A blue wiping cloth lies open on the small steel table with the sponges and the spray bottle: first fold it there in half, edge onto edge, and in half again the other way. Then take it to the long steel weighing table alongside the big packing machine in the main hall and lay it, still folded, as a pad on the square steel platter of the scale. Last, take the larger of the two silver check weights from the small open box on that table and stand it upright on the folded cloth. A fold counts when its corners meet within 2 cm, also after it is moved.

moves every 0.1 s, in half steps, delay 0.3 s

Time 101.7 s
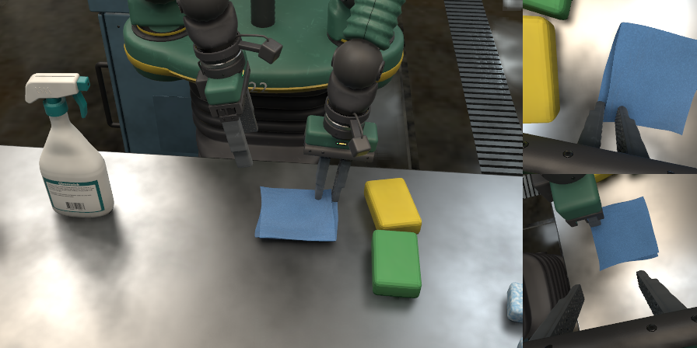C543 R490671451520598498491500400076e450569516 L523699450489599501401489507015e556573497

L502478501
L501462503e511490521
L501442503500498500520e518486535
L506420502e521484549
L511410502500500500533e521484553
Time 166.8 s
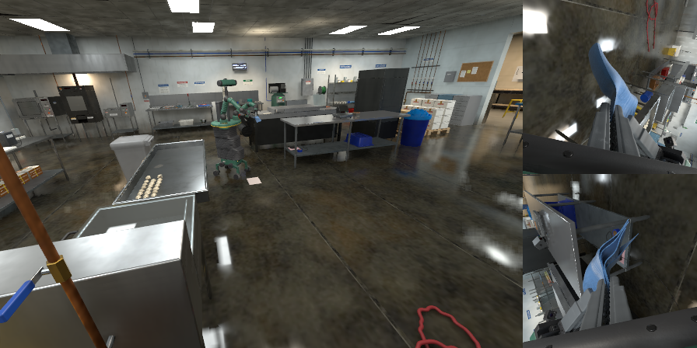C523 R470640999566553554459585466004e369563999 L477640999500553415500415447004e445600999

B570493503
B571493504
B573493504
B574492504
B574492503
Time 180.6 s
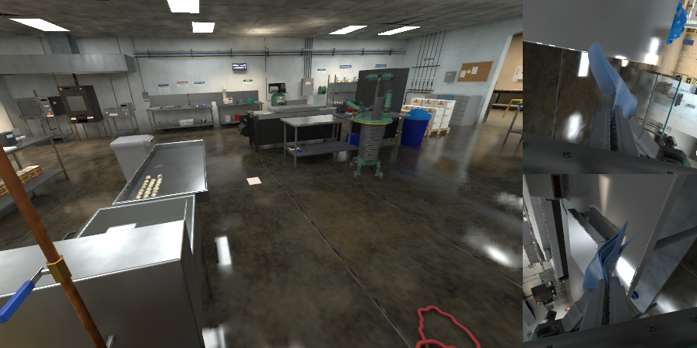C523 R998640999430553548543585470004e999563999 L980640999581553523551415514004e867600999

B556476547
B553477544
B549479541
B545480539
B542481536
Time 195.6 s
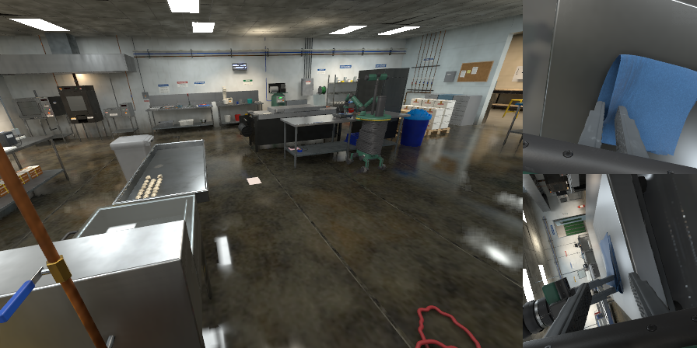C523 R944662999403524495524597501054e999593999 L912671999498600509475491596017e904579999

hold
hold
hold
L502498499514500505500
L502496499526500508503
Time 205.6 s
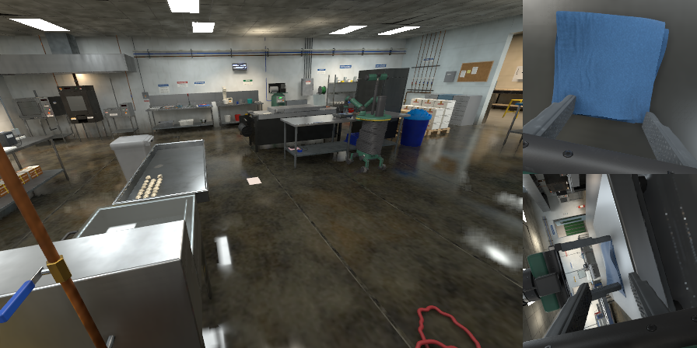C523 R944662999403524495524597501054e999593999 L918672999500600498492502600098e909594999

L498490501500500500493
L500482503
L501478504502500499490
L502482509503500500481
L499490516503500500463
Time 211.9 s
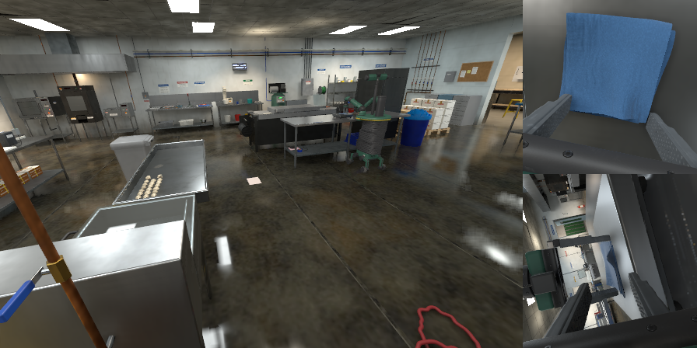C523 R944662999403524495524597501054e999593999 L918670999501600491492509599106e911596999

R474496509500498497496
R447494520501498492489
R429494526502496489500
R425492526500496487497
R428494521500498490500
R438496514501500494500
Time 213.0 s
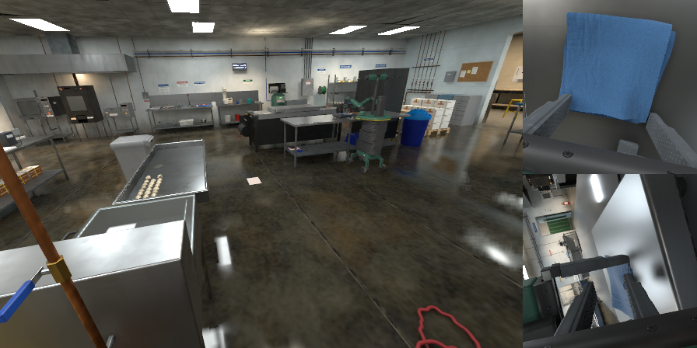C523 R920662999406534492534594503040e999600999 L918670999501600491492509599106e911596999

R488504491500500500500
R499504488
R502500483
R506496481
R506496481
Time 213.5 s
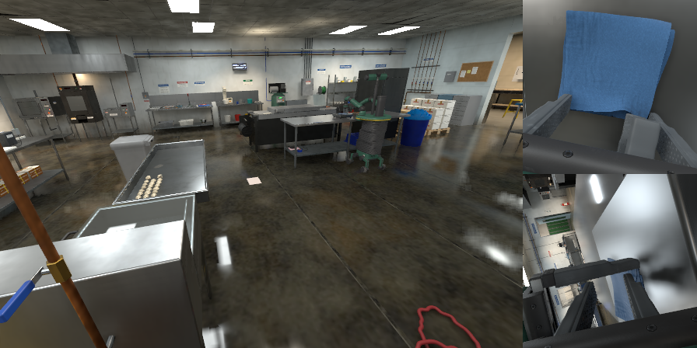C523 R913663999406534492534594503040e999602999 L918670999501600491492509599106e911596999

R504496482
R504496485
hold
R504496495
hold
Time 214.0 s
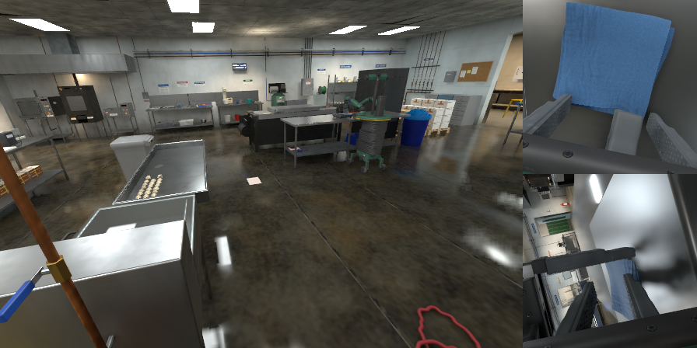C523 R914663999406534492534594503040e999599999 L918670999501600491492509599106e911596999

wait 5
R503496498
hold
hold
hold
R516496501 L500494500
R531494502500500500504e510492497 L500492500
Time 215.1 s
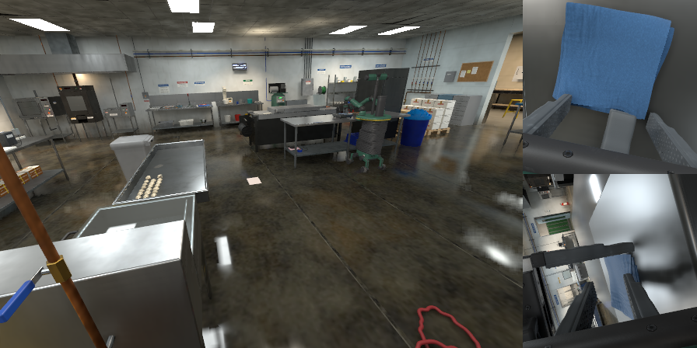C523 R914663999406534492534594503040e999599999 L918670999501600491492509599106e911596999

R552492499500500503500e526486498 L498488501501500502500
R566492495500502507506e543486500 L498484501504500502500
R583492490500504510500 L497484500506500501500
R592496486498502511505 L496484498506500501500
R586494485498502511500 L494482499506500501500
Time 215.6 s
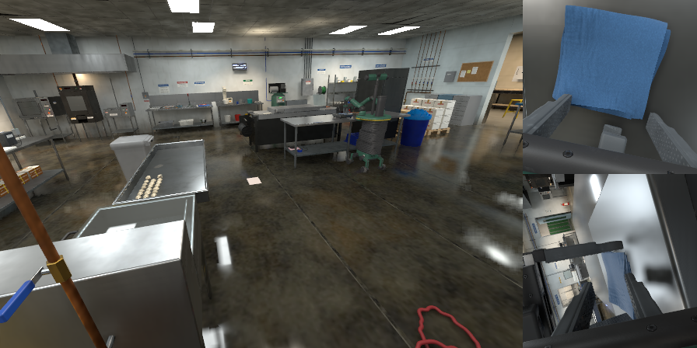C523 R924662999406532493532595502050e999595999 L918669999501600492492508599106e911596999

R575496486500502510500 L496484501506500501500
R546496491
R516496495
hold
hold
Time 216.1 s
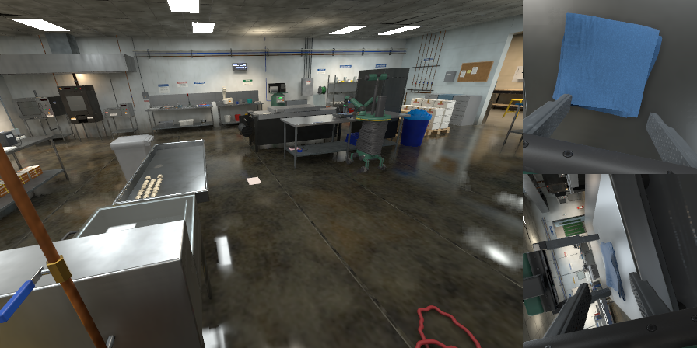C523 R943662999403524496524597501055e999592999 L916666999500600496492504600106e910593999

hold
hold
L502496496
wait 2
R514494505502500493500 L492490489503506498500
R529490516508502484497 L482482479508512497500
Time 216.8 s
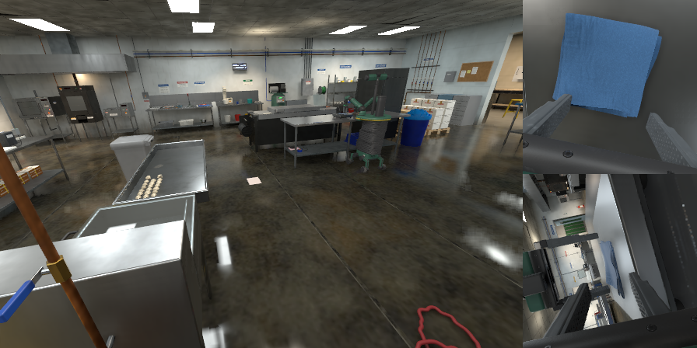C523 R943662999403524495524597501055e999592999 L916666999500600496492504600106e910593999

R550484527516504471500 L464472465514522495500
R566482535520504460500 L452464453518532491500
R580478543522504453500 L444458445521536492500
R586476548524506449500 L442456443523538490500
R591474552525506446500 L441458444523538490500e448488407
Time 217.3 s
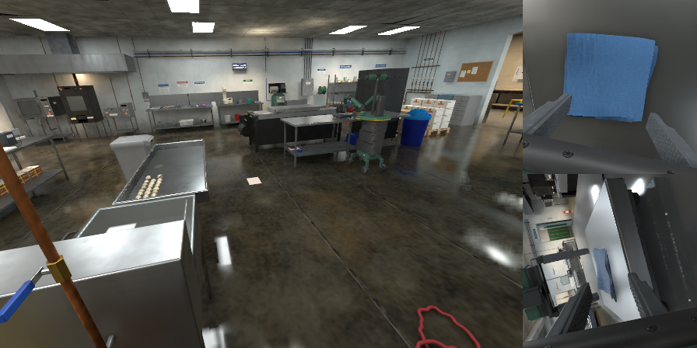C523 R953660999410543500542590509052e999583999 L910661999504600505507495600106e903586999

R592474553525506446496 L441458444522538489500e448502411
R592474553523506448500 L441456442520538490500e453510418
R594472555524506449500 L442456443520540490500
R596470555526506448500 L442456443521540492500
R595470554525506446500 L444456442523538490500
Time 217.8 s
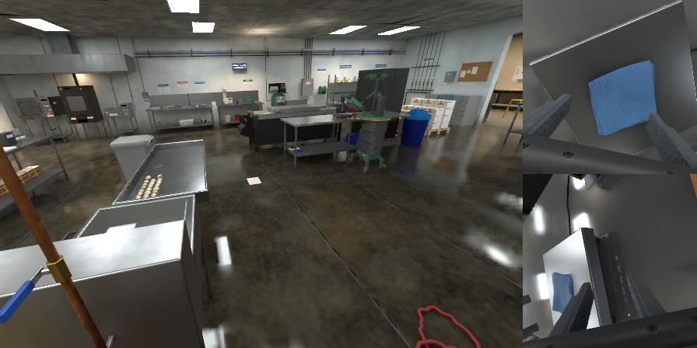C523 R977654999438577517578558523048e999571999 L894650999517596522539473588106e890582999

R593470550524506449500 L447458442520536490500
R585470546522506453497 L452462449518534491500
R568476537517504462500 L464470462515528494500
R546484525511502474500 L478480474509518496500
R524494512506502488500 L493488488503508498500
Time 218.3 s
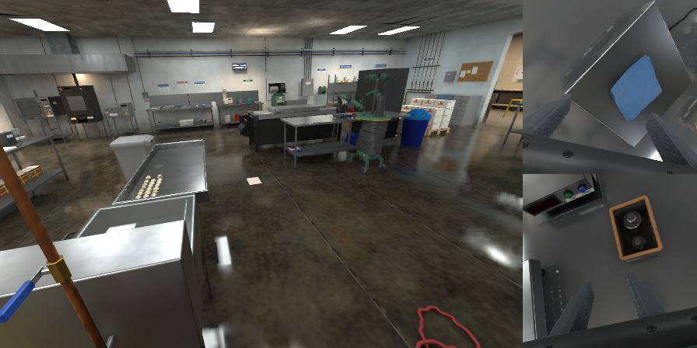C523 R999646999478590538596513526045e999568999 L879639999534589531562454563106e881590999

R510498503 L502494496
R504498499502500499500
hold
hold
hold
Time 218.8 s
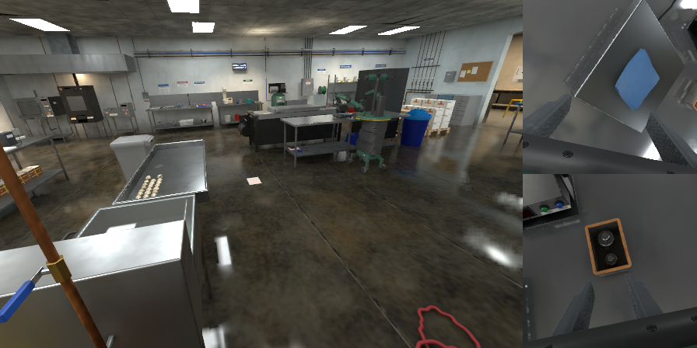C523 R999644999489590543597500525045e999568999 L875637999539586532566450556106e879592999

hold
hold
R503500498 L504496499
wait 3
R500506507
R497516522503500500500
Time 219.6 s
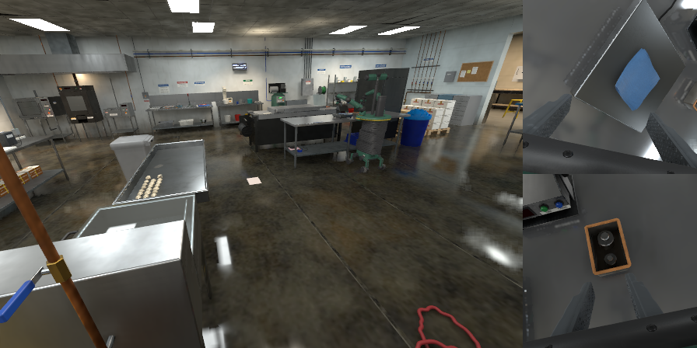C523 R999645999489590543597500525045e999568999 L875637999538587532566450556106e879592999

R493532540507500502500
R488544557510500503500 L503496500
R486552565510500503500
R483556568512500503500
R485554566512500503500
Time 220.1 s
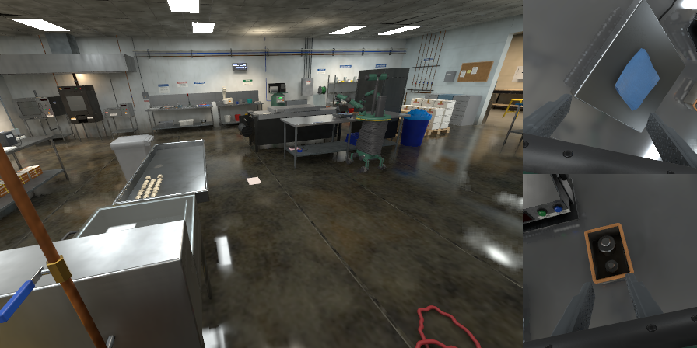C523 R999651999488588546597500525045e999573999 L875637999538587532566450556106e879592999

R486548561511500504500
R490536547510500503500
R496524531
R498508514
hold
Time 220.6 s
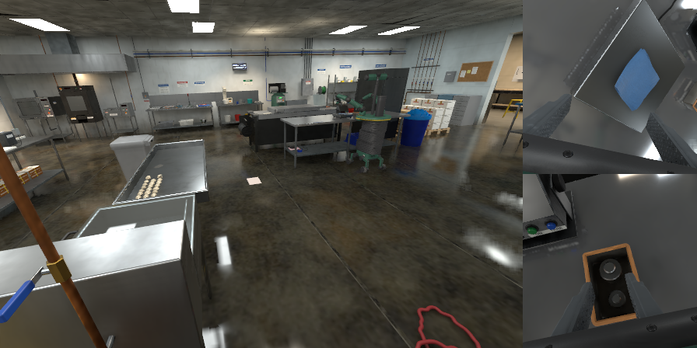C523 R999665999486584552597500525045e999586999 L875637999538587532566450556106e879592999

hold
R503498498501500502500
hold
hold
hold
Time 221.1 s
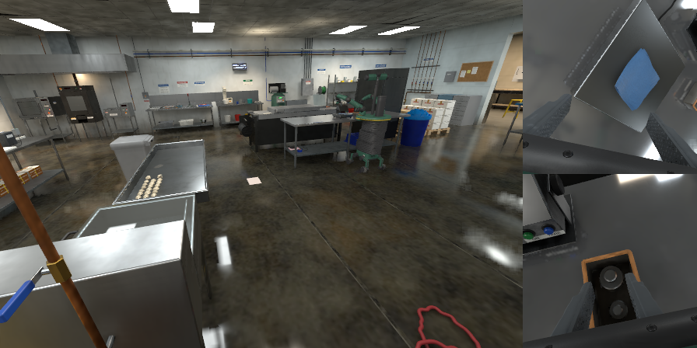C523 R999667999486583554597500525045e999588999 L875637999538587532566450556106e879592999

hold
R502494499
hold
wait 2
R500512510
R497526522500500500497
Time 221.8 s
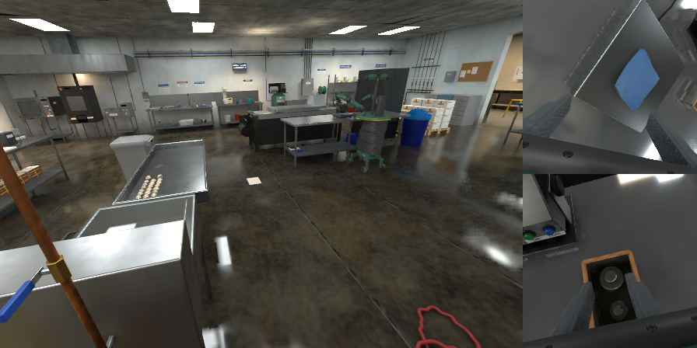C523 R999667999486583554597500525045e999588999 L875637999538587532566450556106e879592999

R494536529
R495536526
R498532517
R500522507503500500493
R501514502
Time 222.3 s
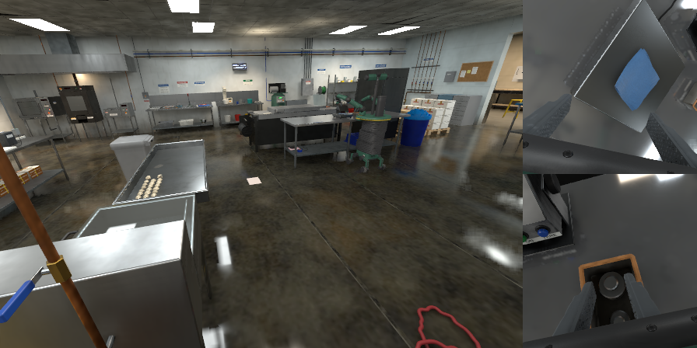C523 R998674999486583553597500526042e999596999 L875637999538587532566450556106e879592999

R502510499500500500489
hold
R502502499500500500490
hold
R503500498501500502490
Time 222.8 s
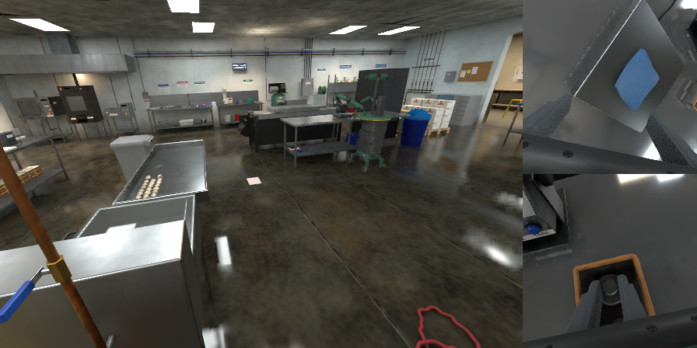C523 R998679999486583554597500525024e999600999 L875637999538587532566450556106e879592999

R503502498500500500490
R502502499500500500490
hold
hold
R503504498
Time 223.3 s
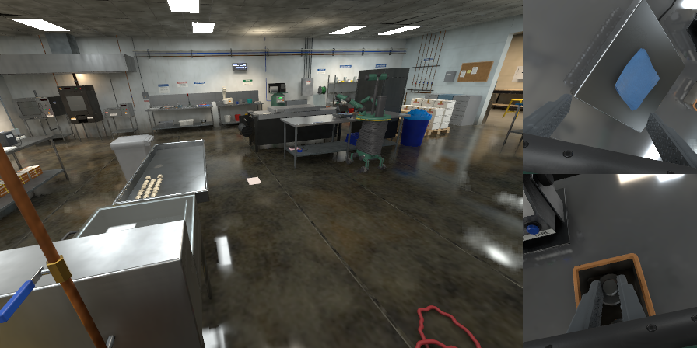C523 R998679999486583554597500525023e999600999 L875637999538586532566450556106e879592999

Re515506506
Re527506510
Re533508510
Re534510512
Re534514512
Re534516512
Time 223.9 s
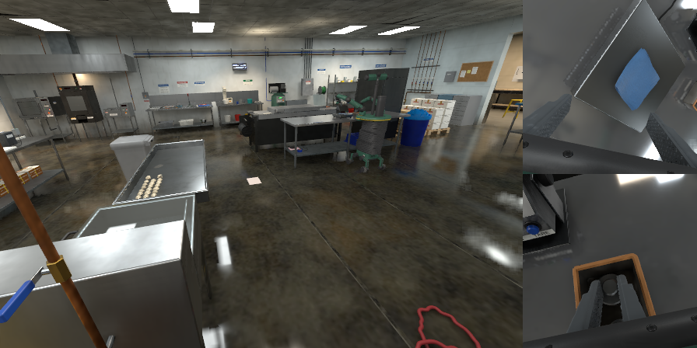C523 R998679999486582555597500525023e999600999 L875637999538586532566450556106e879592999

Re534518512
R503496498
R503486498
R502466499
R502440499
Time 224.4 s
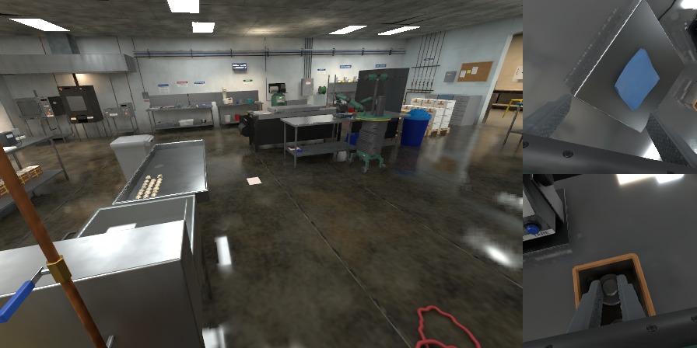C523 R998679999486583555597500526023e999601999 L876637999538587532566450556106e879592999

R497424492
R490424483503498500500
R470426470501496502500e498468484
R453430458500494500500
R440432450500492500500
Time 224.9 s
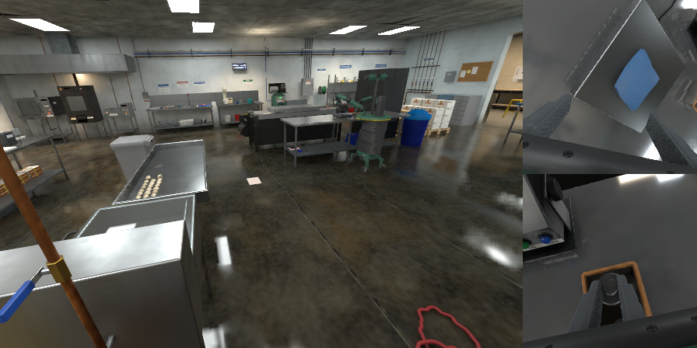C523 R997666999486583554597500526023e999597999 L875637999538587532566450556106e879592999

R432436443501490502500
R429446438501490502500
R425458434500488500500
R421474432500488500500
R418486431501488502500
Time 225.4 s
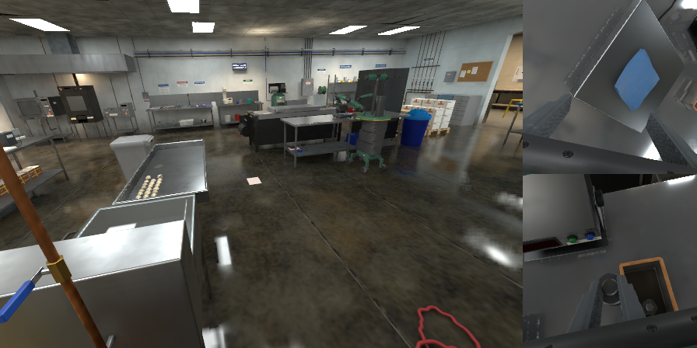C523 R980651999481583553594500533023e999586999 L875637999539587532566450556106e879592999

R416494431501488502500
R417494430500486500500
R419494428500486500500
R419492428500486500500
R417494430501488502500e472500489
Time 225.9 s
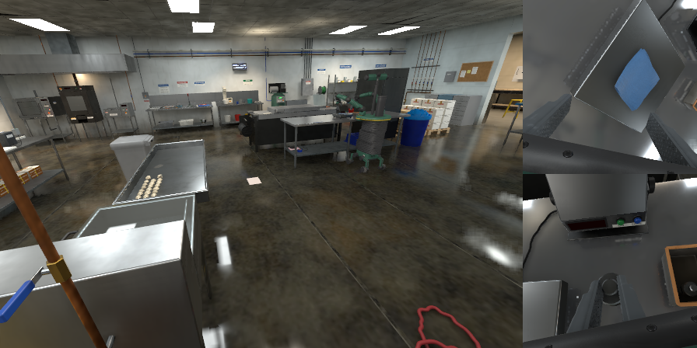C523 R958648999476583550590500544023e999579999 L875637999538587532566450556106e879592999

R417494430501488502500e470502490
R419494428500486503500
R418492427498486501500
R418494427500486500500
R417494430501486502500
